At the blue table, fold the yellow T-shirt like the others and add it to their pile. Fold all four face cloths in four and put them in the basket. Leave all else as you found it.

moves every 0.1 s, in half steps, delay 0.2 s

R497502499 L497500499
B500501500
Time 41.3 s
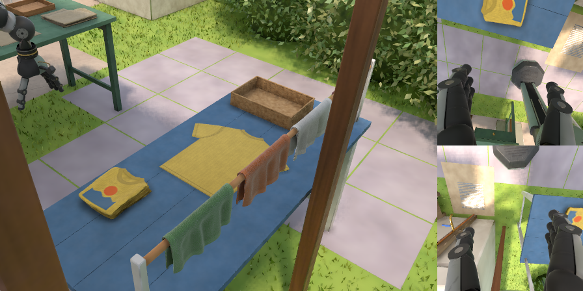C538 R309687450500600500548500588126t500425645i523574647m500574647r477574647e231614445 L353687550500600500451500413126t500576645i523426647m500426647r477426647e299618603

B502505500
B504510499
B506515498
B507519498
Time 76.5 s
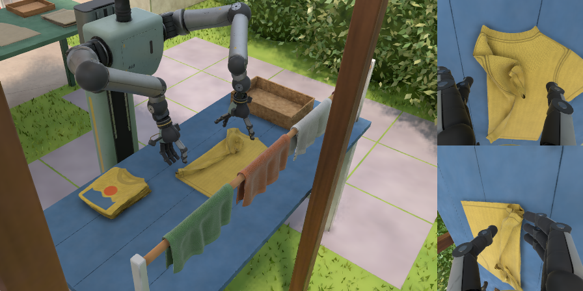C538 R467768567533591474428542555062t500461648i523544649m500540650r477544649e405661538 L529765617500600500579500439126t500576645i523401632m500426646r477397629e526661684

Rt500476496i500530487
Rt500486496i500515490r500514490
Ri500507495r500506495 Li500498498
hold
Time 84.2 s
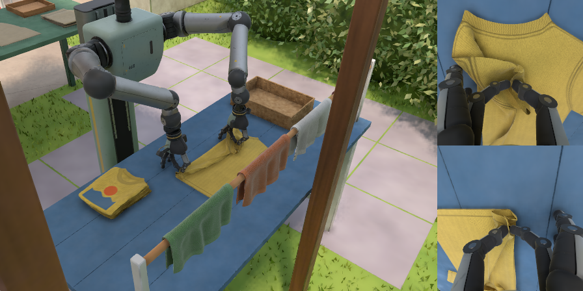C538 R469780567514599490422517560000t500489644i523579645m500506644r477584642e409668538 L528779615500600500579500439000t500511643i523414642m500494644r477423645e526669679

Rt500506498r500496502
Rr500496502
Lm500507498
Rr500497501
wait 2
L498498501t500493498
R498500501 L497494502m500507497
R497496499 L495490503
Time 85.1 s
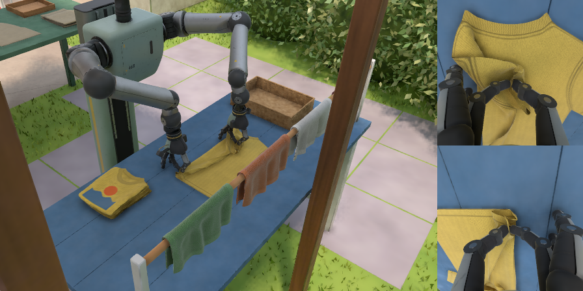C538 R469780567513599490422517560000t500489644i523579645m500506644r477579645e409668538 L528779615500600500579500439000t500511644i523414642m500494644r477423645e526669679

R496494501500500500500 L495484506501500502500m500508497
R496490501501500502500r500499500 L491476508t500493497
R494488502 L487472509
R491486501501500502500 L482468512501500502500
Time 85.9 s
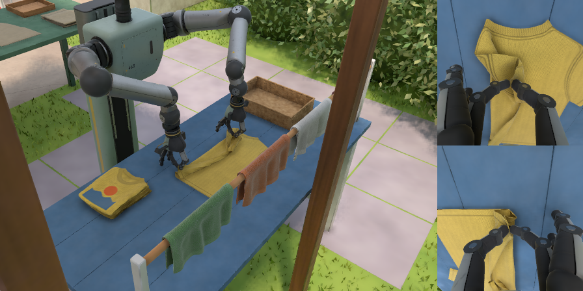C538 R466776566511599492422514561000t500489644i523578645m500506644r477577645e406665538 L524768619499600501579502439000t500511644i523414642m500493645r477423645e527662685

R478486508502500503500 L456470535
R475490510503500505500 L453476537502500503500
R475490510503500505500 L451484538502500503500
R475494510503500505500 L450492540502500503500
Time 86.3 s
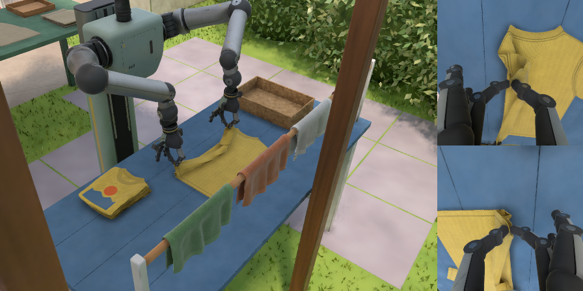C538 R462772568508599494421510561000t500489644i523578645m500506644r477577645e403663537 L515761626497600502579504439000t500511644i523414642m500493645r477423645e527657691

R474498511503500505500 L448498541502500503500
R474502511503500505500 L450504540502500503500e500496514
R475504513503500505500 L450508540502500503500
R473506514 L450512540502500503500
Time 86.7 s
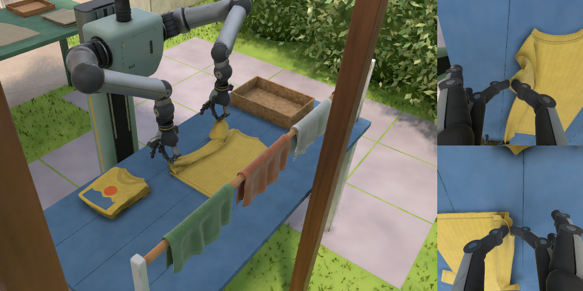C538 R457771570505600497421506561000t500489644i523578645m500507644r477577645e401662536 L504759635495600504579507439000t500511644i523414642m500493645r477423645e527656696

R473508514502500503500 L451518541502500503500
R475510513503500505500 L451522538502500503500
R477512513503500505500 L453526537503500505500
R477514513503500505500 L454530536
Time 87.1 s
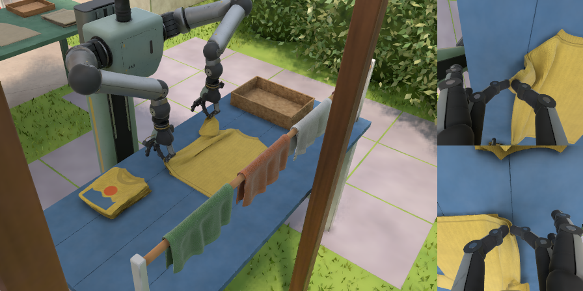C538 R451772573502600499421502561000t500489644i523578645m500507644r477577645e399663535 L494762643493600505579509439000t500511644i523414642m500493645r477423645e528658698

R479514512503500505500e500502500 L458530534502500503500e503516491
R481512511502500503500 L462530529
R484512509502500503500 L468528524501500502500
R487512509 L473526524
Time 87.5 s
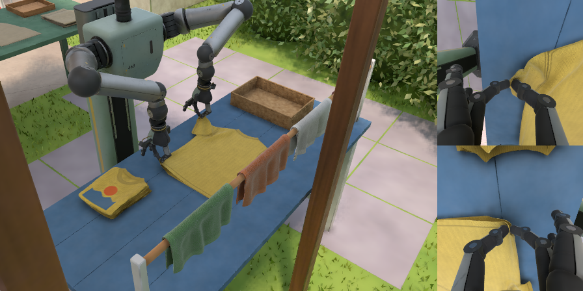C538 R447774575498600502421498561000t500489644i523578645m500507644r477577645e399664535 L485768650490599507578512439000t500511644i523414642m500493645r477423645e529662697

R488510508501500502500 L478522518501500502500
R490510507501500502500 L482518512501500502500
R493508505501500502500 L485516510
R495506503m500492497 L490512507
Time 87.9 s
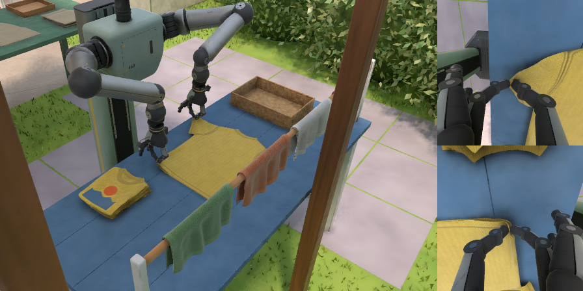C538 R444776577497600503421496561000t500489644i523578645m500507644r477577645e399666535 L479773655489599508578513439000t500511644i523414642m500493645r477423645e530666695

L493506505
Rt500506498 L496504505
hold
hold
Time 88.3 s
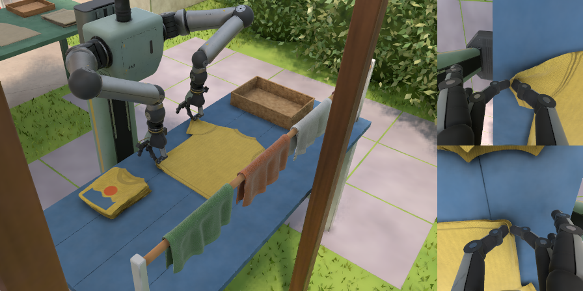C538 R444777577496600503421495561000t500489644i523578645m500506644r477577645e399666535 L478775656489599508578514439000t500511644i523414642m500493645r477423645e530667695

hold
Rt500507497 L500500500
R500500500 L502496499
R500498500501500502500 L505492497
R502496499 L505490494501500502500
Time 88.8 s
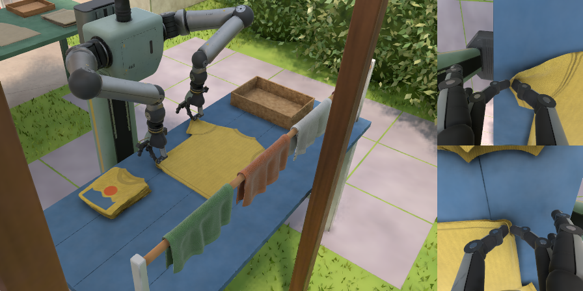C538 R444777577496600503421495561000t500489644i523578645m500507645r477577645e399666535 L478775656489599508578514439000t500511644i523414642m500493645r477423645e530667695

R503496498501500502500 L507486493
R505496497501500502500 L512482489501500502500
R507496495502500503500 L516478489
R507494493502500503500 L521476485501500502500
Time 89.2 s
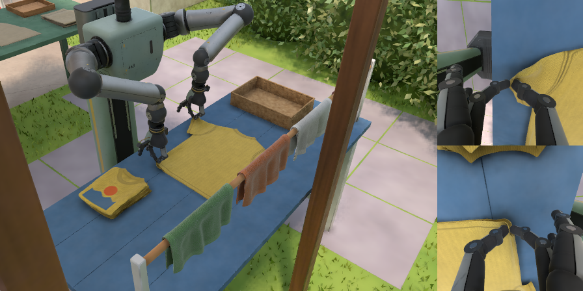C538 R444776577494600504421493561000t500489644i523578645m500507645r477577645e399666535 L480772654488599509578515440000t500511644i523414642m500493645r477423645e530665696

R507494493502500503500 L525476480504500502500
R509496492502500503500 L529476475e494478499
R512498489503500505500 L534478472502500503500e494482499
R514498488503500505500 L539482468502500503500e496484498
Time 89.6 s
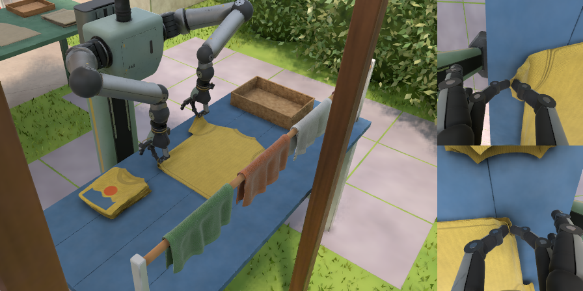C538 R446775575492599506421490561000t500489644i523578645m500507645r477577645e400665535 L485766650486598511578517440000t500511644i523414642m500493645r477423645e529661697

R514498488503500505500 L544486465502500503500
R514500488505500504500 L544490465502500503500
R514502488505500504500 L544496465502500503500
R515502490503500505500 L545500467
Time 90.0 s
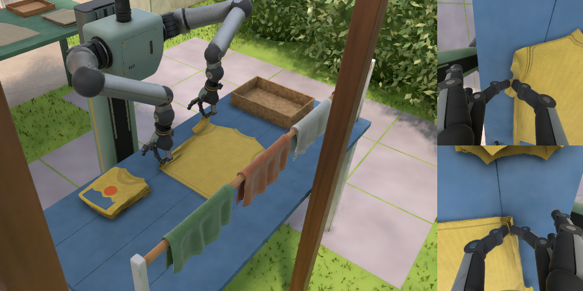C538 R450774572488599510422485560000t500489644i523578645m500507645r477577645e402665536 L494762642483598513577521440000t500511644i523414642m500493645r477423645e528659696

R515504490503500505500 L545504467501500502500
R514504488503500505500 L544508465502500503500
R514504488503500505500 L544510465504500502500
R514504488503500505500 L544512465504500502500e491504458
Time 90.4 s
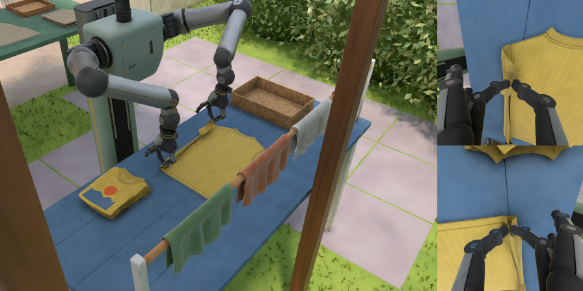C538 R453775569484598513422480560000t500489644i523578645m500507645r477577645e405666537 L504763634481597514577524440000t500511644i523414642m500493645r477423645e527660690

R514506488503500505500 L542516466502500503500e489506456
R512508489502500503500 L542518466
R513508491502500503500 L543520468501500502500
R515506490503500505500 L542524469502500503500
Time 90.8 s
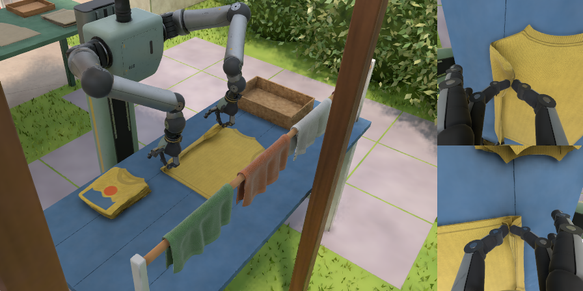C538 R456776567481597515423476559000t500489644i523578645m500507645r477577645e409667538 L514766626478596517576527441000t500511644i523414642m500493645r477423645e525661681

R515508490503500505500 L541524467
R512508489503500505500 L539524468501500502500
R510508490503500505500 L537524472504500502500
R512508492502500503500 L532524476
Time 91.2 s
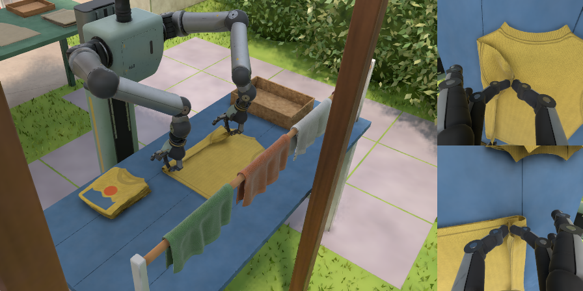C538 R459778564477596518424471558000t500489644i523578645m500507645r477577645e413668540 L524771618476595519575531442000t500511644i523414642m500493645r477423645e522666670

R509508492502500503500 L530522477501500502500
R508506494502500503500 L525522480
R507506495e517500510 L520518484501500502500
R505506497501500502500 L518516488
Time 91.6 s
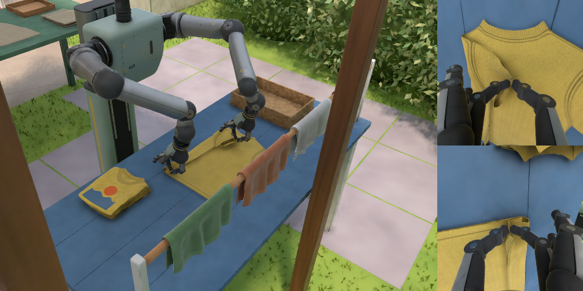C538 R461779562474595520425468558000t500489644i523578645m500507645r477577645e417670542 L530775614474594520575533442000t500511644i523414642m500493645r477423645e518673660

R505504497501500502500 L515512490
R503504498 L510510493
R502504499 L505506494
R500502500501500502500 L503504498500500500500
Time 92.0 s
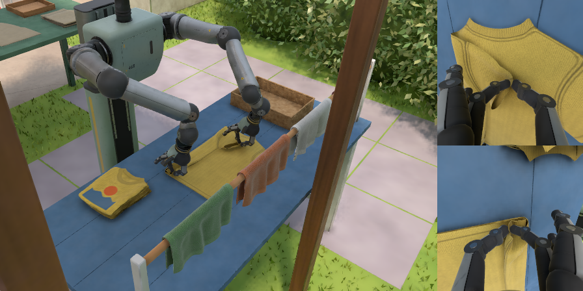C538 R463780561473594521425466557000t500489644i523578645m500507645r477577645e419670543 L533778611473594521574534442000t500511644i523414642m500493645r477423645e514677655

hold
hold
hold
hold
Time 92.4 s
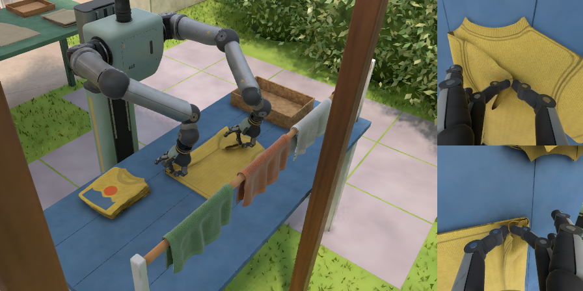C538 R463780561473594521426465557000t500489644i523578645m500507645r477577645e420670543 L534778611473594521574534442000t500511644i523414642m500493645r477423645e513678654

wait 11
R498502501499500498500 L498500501
R498502501498500497500 L500498500499500498500
R498500501497500495500 L503494498497500495500
R499500503495500493500 L507492495495500493500
R499502503494500492500 L508492494494500492500
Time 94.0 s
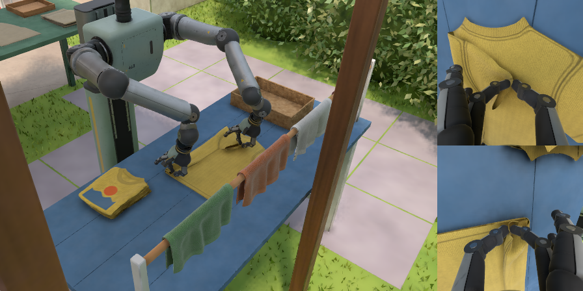C538 R463780561474594520425467558000t500489644i523578645m500507645r477577645e418670543 L534778610474594520575533442000t500511644i523414642m500493645r477423645e514677655

R500502500494500492500 L510494493493500490500
R499502498493500490500 L510500490492500491500
R498502501493500490500 L510506490493500493500e510510510
R498502501494500492500 L509508492494500492500
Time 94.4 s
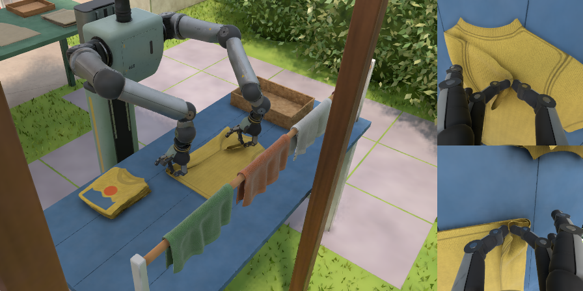C538 R463780561480597516423474559000t500489644i523578645m500507645r477577645e415669541 L536776608480597516576525441000t500511644i523414642m500493645r477423645e516675658

R500502500494500495500 L508510494494500492500
R498500501497500495500 L505508497
R499500503498500497500 L502504499496500498500
hold
